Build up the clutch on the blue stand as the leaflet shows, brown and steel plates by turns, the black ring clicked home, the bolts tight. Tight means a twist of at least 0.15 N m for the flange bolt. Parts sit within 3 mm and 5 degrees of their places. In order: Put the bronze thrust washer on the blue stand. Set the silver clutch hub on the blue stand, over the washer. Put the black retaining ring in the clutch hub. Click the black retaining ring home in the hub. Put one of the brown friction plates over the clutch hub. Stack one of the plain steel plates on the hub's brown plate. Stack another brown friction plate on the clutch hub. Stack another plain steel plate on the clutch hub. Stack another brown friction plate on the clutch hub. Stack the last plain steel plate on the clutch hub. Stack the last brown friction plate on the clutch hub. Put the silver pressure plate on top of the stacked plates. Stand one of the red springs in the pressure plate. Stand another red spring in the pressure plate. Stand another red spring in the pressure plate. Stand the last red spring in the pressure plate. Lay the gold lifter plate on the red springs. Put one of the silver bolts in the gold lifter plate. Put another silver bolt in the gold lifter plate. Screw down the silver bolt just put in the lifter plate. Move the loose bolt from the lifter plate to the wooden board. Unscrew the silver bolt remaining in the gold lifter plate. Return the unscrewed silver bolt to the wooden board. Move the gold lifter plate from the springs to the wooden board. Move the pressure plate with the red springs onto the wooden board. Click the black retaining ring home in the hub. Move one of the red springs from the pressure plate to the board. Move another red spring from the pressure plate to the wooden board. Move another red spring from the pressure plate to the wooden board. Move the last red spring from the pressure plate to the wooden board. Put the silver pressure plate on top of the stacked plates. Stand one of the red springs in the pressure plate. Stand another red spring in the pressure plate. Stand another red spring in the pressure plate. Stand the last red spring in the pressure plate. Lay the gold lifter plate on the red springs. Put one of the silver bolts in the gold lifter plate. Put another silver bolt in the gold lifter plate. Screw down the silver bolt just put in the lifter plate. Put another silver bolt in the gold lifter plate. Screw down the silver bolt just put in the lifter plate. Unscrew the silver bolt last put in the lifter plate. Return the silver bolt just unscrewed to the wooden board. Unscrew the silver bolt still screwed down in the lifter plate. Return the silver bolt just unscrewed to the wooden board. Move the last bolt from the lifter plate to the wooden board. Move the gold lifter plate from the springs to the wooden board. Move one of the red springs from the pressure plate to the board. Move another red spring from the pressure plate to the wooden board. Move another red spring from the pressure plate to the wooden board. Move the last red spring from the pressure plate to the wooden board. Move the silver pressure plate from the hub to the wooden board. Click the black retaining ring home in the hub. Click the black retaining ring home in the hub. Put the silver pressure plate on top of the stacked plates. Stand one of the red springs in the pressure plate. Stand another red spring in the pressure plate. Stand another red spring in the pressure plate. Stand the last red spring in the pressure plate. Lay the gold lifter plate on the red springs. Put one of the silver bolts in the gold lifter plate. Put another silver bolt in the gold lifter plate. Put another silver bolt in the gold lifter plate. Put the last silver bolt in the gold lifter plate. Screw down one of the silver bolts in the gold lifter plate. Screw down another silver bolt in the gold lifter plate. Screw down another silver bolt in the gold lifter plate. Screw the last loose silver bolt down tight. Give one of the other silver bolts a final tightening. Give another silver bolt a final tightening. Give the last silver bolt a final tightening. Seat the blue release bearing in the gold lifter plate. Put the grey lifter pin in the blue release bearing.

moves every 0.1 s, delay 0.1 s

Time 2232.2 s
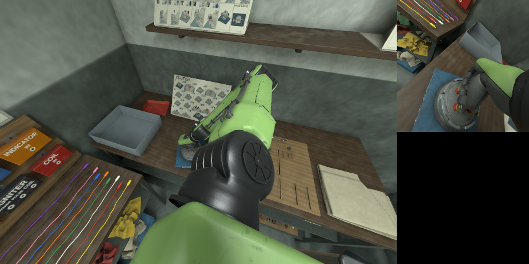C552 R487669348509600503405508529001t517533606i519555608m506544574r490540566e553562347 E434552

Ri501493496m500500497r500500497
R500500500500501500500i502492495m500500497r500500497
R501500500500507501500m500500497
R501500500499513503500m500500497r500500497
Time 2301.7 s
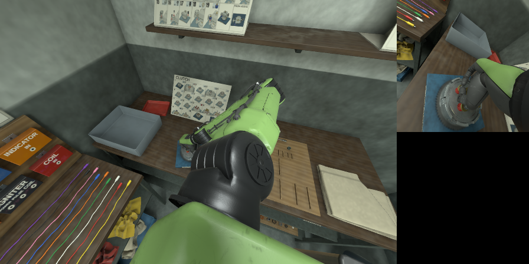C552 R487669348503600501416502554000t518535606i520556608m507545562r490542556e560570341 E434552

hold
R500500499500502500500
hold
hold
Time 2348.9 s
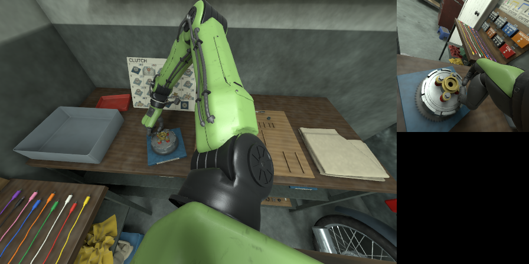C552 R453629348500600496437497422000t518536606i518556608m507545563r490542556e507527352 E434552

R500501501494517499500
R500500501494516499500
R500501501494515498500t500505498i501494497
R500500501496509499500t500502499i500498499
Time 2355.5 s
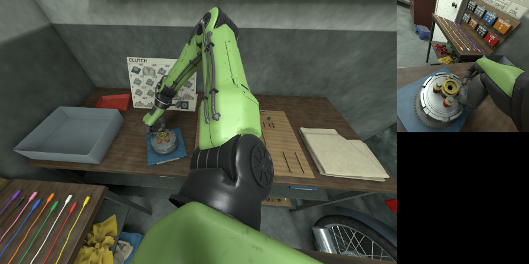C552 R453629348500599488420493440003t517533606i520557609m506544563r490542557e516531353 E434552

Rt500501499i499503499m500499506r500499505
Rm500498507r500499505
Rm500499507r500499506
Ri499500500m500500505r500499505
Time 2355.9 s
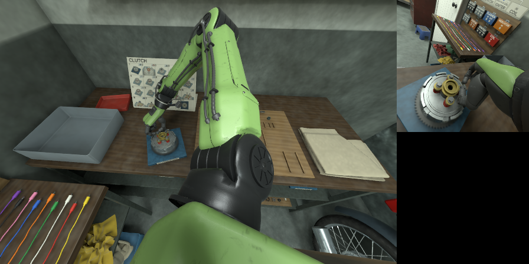C552 R453629348500599488420493440005t517532606i519562608m506543568r490541561e515531353 E434552

Rm500501504
hold
R499500500501499500500r500500501
R499500500503493501500
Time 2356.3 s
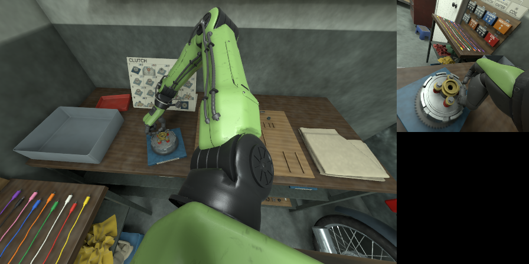C552 R453629348500599488420493440005t517533606i518562608m506543574r490540565e515531353 E434552

R500500499505487502500
R500499499505485501500
R500500499505485501500
R500500498504484501500
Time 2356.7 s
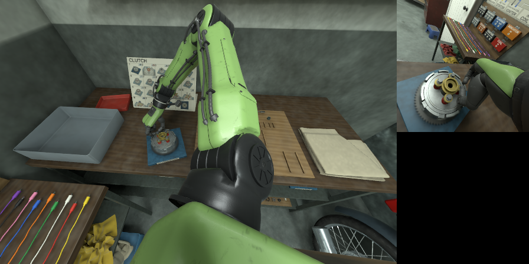C552 R453629348500600494431495428005t517532606i518562608m506543574r490540566e511529353 E434552

R500499499504484500500
R499500500504484500500
R499500499503484500500
R500499499502484500500
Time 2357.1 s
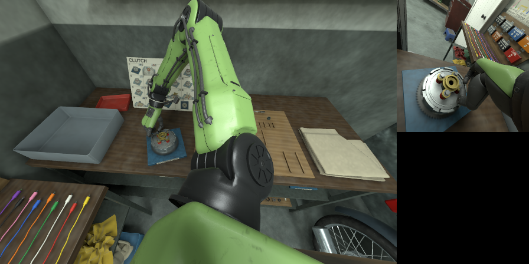C552 R453629348500600500450500413005t517532606i518562608m506543574r490540566e503526351 E434552

R501500499501485500500
R500500499501485500500
R500500499500484499500
R500499499499484499500
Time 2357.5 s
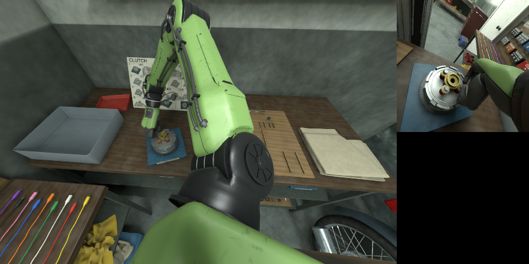C552 R453629347499600502472501404005t517532606i518562608m506543574r490540566e496525349 E434552

R500500499499484500500
R500500500498484500500
R501500500498486499500
R500500500498491500500
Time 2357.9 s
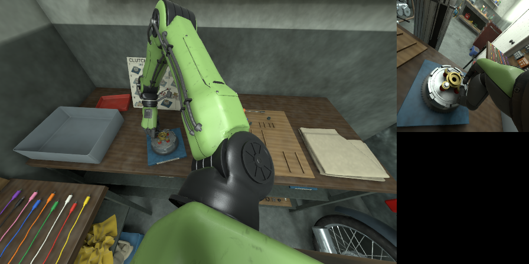C552 R453629347499600500496500400005t517532606i518562608m506543574r490540566e488526347 E434552

hold
R500499500500500500500
Rt500504500i500496500
Rt500505500i500495500
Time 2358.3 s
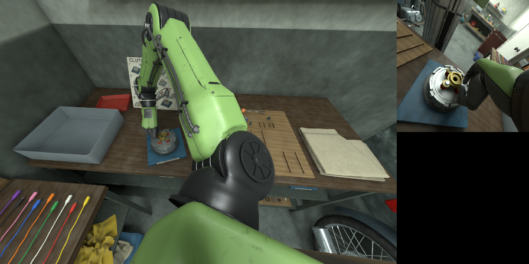C552 R453629347500600498504498400005t517533606i518562608m506543574r490540566e485526346 E434552

Ri501495500
Ri501495500
R500500499t500496500i501495500
Rt500498499i500498498
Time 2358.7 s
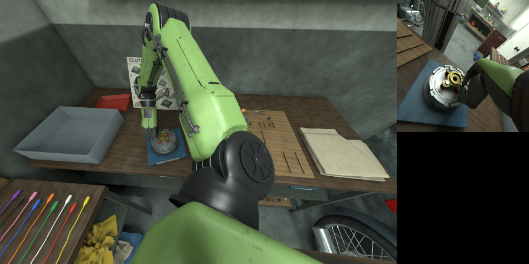C552 R453629347500600498504498400000t517536607i519557608m506544574r490540566e485526346 E434552

Rt501503497i501496496m500500498r500500498
Rt501507496i501494495m500500497r500500497
Rm500500497
Rt500507497i501492496m500500497r500500497
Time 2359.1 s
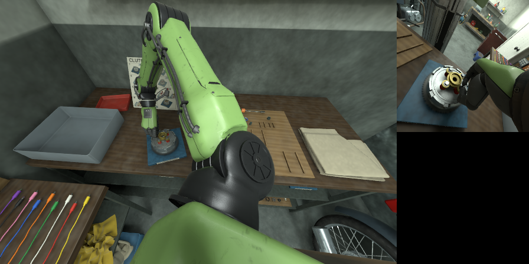C552 R453629347500600498504498400000t518535606i519556607m506544572r490540564e485526346 E434552

Rt500507497m500500497r500500497
Rm500500497
R500500501500501500500m500500497r500500497
R500501501501507500500
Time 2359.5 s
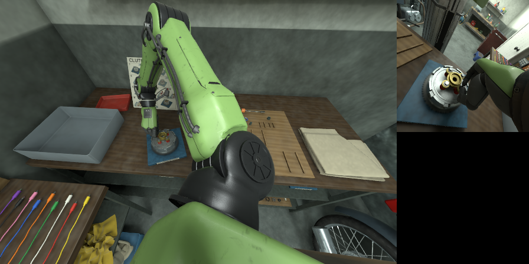C552 R453629347500600498504498400000t518535606i519556608m506544569r490540561e485526346 E434552

R500501500502513500500m500500497r500501497
R500500501502517500500
R500500501501517500500m500500497r500501498
R500501501501517500500
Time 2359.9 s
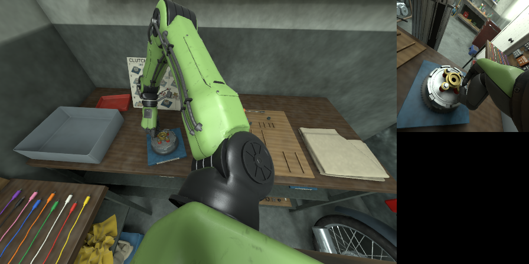C552 R453629347500600501487501401000t518535606i519556608m507544565r490541558e490525348 E434552

R500501501500517501500
R500500501499517501500m500501499r499501499
R500500501498517500500
R500501501498517500500
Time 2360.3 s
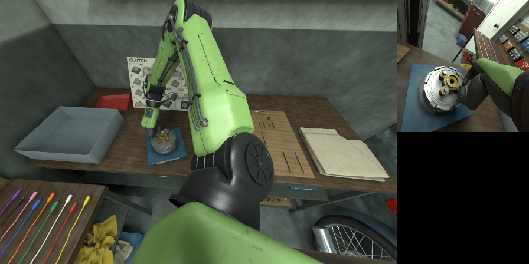C552 R453629348500600501462501407000t518535606i519556608m507544563r490542556e499525350 E434552

R500501501497517500500
R500500501496517500500
R500500501496517500500
R500500501495517499500
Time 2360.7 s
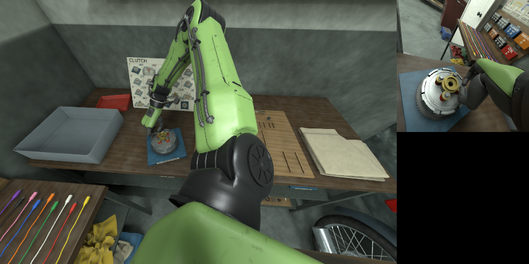C552 R453629348500600497440498420000t518535606i519556608m507545563r489542556e507527352 E434552

R500500501494517499500
R500501501494516499500
R501501501494515498500t500505498i501494497r500501500
R500500501496509499500t500502499i500498499r500501500
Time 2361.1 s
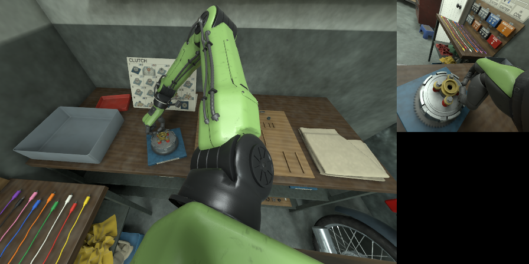C552 R453629348500599489422493438000t518535606i519556608m507545563r489542556e515530353 E434552

R500500501498503500500t500499500i500501500r500499500
Rt500497500i500502500r500499500
R500500500500500500500t500496501i499504500
Rt500498500i499505500m500500502r500500502
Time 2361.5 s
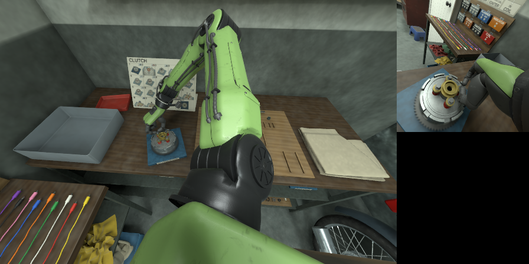C552 R453629348500599485417491445001t518535606i519557608m507545563r489542556e517531354 E434552

Rm500499506r500499505
Rr501498507
Rm500500506r501498506
Rt500500501m500500506r500499505
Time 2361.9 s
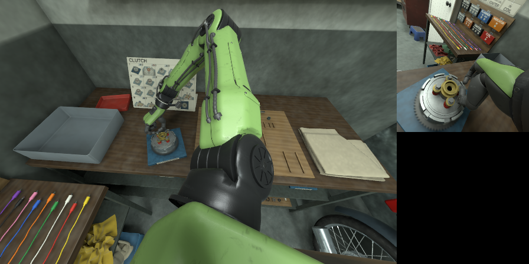C552 R453629348499599485417491445005t518533606i518562608m507544568r490541560e517531354 E434552

Rm500500502r500500503
Rm500500502
Rm500500502r500500501
R500500500501499500500
R500500499503493500500
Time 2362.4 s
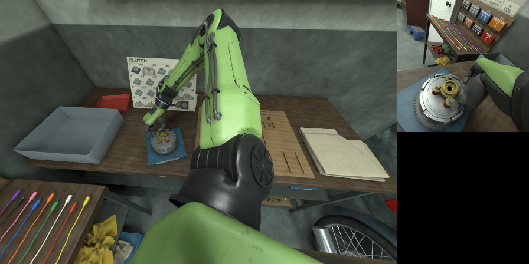C552 R453629348500599485417491445005t518533607i518562608m507544573r490540565e517531354 E434552

R500500499505487501500
R500500499506484501500
R500500498506483501500
R500500498505483501500
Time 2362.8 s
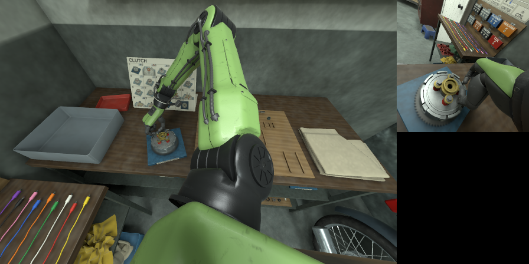C552 R453629348500600492427495432005t518533607i518562608m507544574r490540566e513529353 E434552

R500500499505483501500
R500500499504483501500
R500500499503483500500
R500500499502483500500
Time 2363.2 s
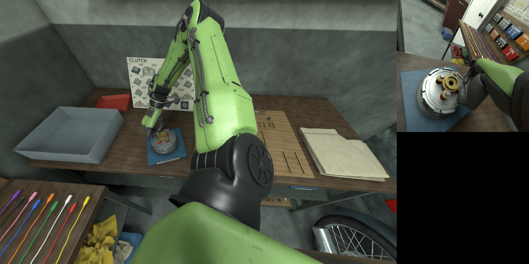C552 R453629348500600499447499415005t518533607i518562608m507544574r490540566e505527351 E434552

R500500499502484500500
R500500499501484500500
R500500499500483499500
R500500499500483499500
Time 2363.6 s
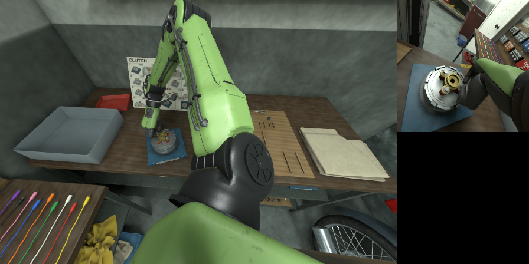C552 R453629347500600501469501405005t518533607i518562608m507544574r490540566e497525349 E434552

R499500500499483500500
R500500500498483500500
R501500499498485500500
R500500499498491500500
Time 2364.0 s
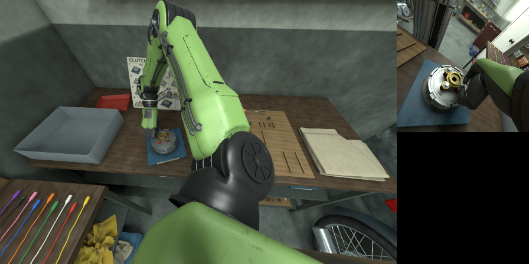C552 R453629347500600500495500400005t518533607i518562608m507544574r490540566e488526347 E434552

hold
R500500500500499500500
Rt500504500i501495500
hold
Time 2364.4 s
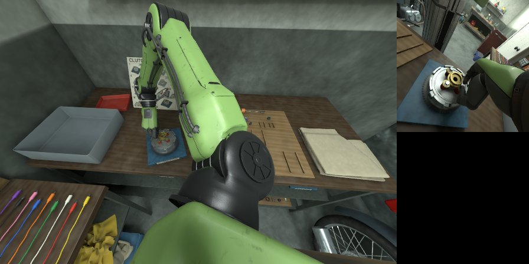C552 R453629347500600498504498400005t518533607i518562608m507544574r490540566e485527346 E434552

Ri501495500
Rt500498500i501495500
Ri500495500
Rt500500498i500498498
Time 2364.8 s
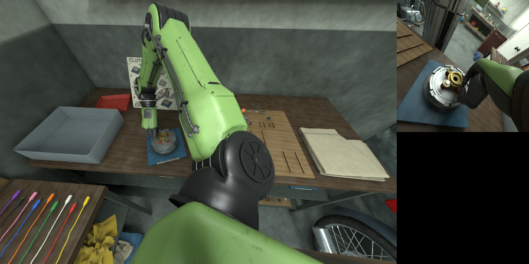C552 R453629347500600498504498400000t518535607i519557609m507544574r490540566e485527346 E434552

Rt500505497i500497497m500500498r500501498
Ri501496496m500500497r500500497
Rt500506498i501494497m500500497
Rt501506498i502493497m500500497r500500497
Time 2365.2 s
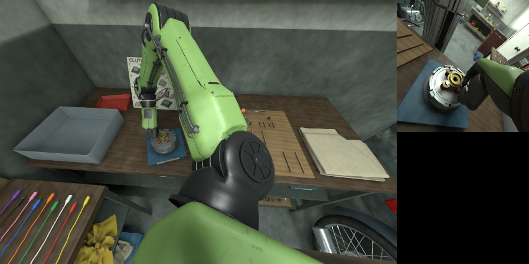C552 R453630347500600498504498400000t517535606i519556608m507544573r490541564e485527346 E434552

R500500500500501500500t501504499i501495498m500500497r500500497
R500500500501507500500t500503499m500500497
R500500501502513500500m500500497r500501497
R500500501502516500500t500504498i501495497m500500497
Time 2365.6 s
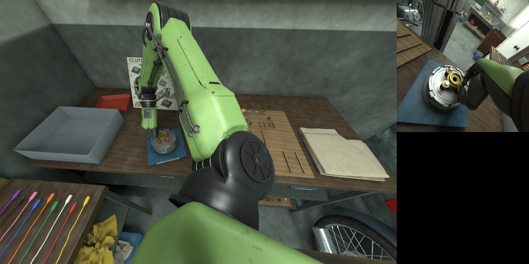C552 R453629347500600499500499400000t518535606i519556608m507544569r490540561e487526347 E434552

R500500501502516500500i501494497m500500497r500501497
R500500501501516500500t501505497i501493496m500500497r500501498
R500500501500516500500t501506497r500501498
R500500501500516501500t500507497i501492496m500501498
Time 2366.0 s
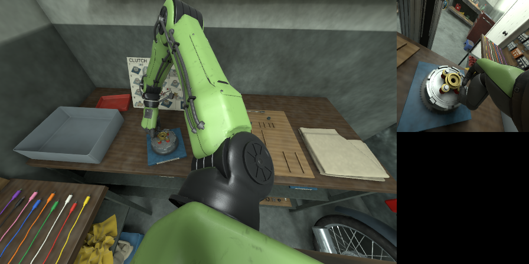C552 R453629347500600502476502403000t518535606i519556608m507544565r490542557e494525349 E434552

R500500501499516501500i502492495r500501499
R500500501498516500500
R500500501498516500500
R500501501497515500500t501507496
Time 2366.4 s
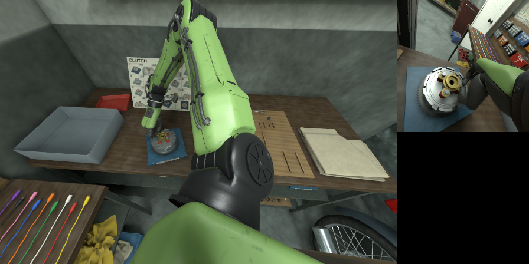C552 R453629347500600500453500412000t518535606i519556608m507545563r490543556e502526351 E434552

R501500501496515500500
R501500501496516499500
R500500501495516499500
R501500501495515499500
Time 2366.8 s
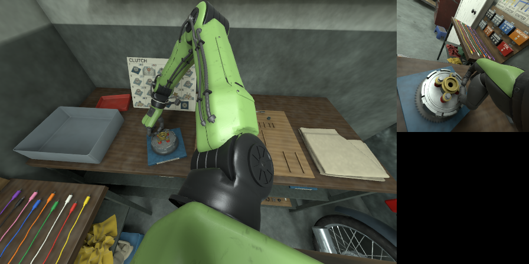C552 R453629348500600495434497425000t518535606i520556608m507545563r490543556e510528352 E434552

R501500501495514499500t500505497i500493496
R500500500497509499500t500502499i500498499
R500500500t500499500i500501500
Rt500498500i500502500
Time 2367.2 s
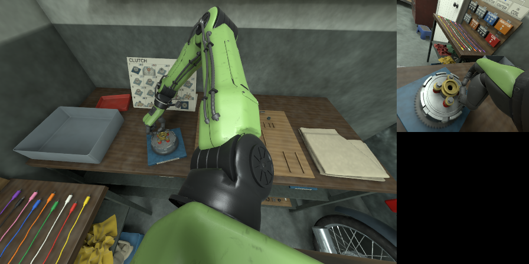C552 R453629348500599488421493439000t517535606i519556608m507545563r490543556e515530353 E434552

Rt500496502i500504500
Rt500497500i500504500m500500501
Rt500499500i500504500m500499505r500498505
Ri499502500m500500506r500499505
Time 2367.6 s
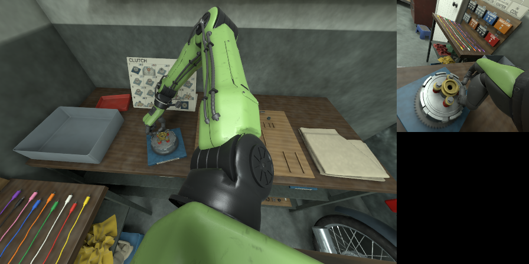C552 R453629348500599488421493440005t518532607i519559608m507545563r490543556e515530353 E434552

R500500500m500500506r500499505
Rm499500506r500499505
Rr500499505
Rr500499504
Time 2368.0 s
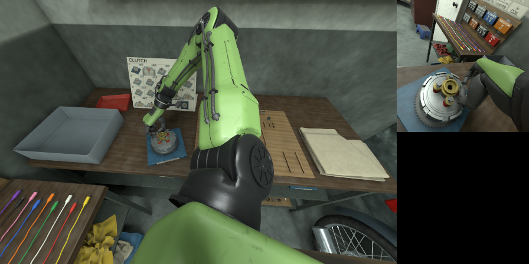C552 R453630348500599488421493440005t518533606i518561608m507544571r490541562e515530353 E434552

Rm500500502
R500500499500499500500
R500500499502494501500
R500500499504488502500
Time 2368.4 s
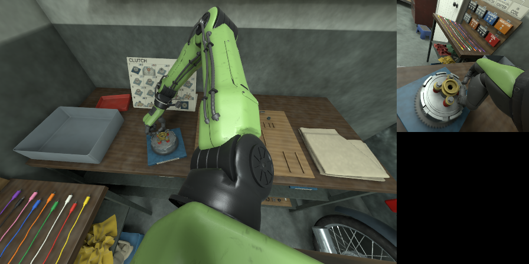C552 R453630348500599489422493438005t518533606i518561608m506544574r490540566e515530353 E434552

R500499499505485502500
R500500499505484501500
R500500499504484500500
R500500499504484500500
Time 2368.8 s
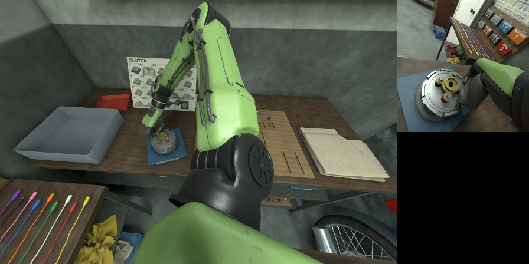C552 R453630348500600496438497422005t518533606i518561608m506544574r490540566e510528352 E434552

R500500499503484500500
R500499499502484500500
R500499499502485500500
R500500499502485500500
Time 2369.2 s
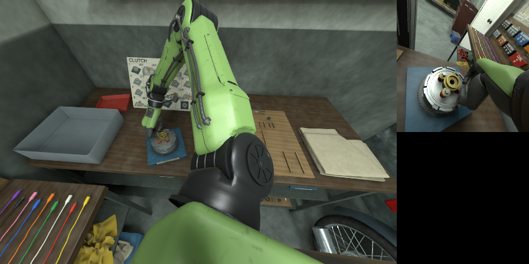C552 R453629348500600500458500409005t518533606i518561608m506544574r490540566e502526351 E434552

R500500499501484500500
R500500499500484499500
R500500499499484499500
R500500499499484500500
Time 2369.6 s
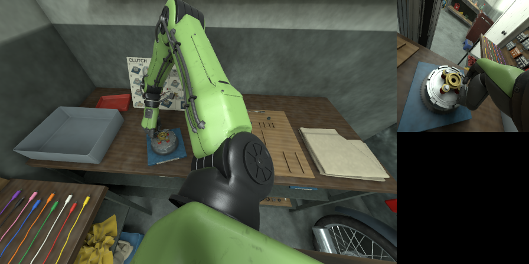C552 R453629347500600501481501402005t518533606i518561608m506544574r490540566e494525349 E434552

R500499500498485500500
R501500500498486500500
R500500500499491500500
hold
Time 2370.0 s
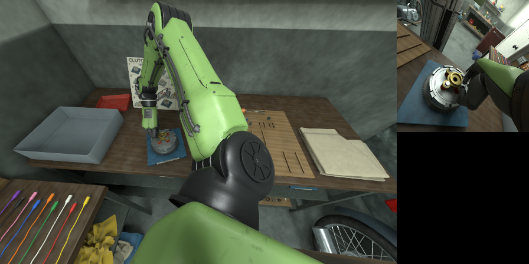C552 R453629347500600498502498400005t518533606i518561608m506544574r490540566e486526347 E434552

hold
R500500500500500500500t500504500i500495499
R500500500t500505500i500494499
hold
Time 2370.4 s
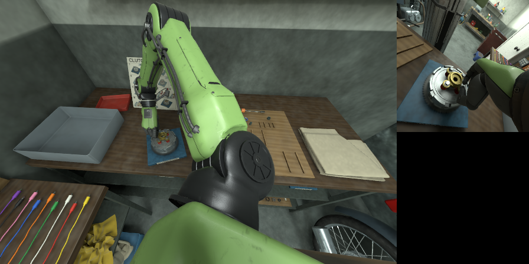C552 R453629347500600498503498400002t518534606i518559608m506544574r490540566e485527346 E434552

Ri501495500
Rt500499499i500499499
Rt501502497i501496497m500500498r500500498
Rt501505496i501494495m500500497r500500497
Rt501506497i501493496m500500497
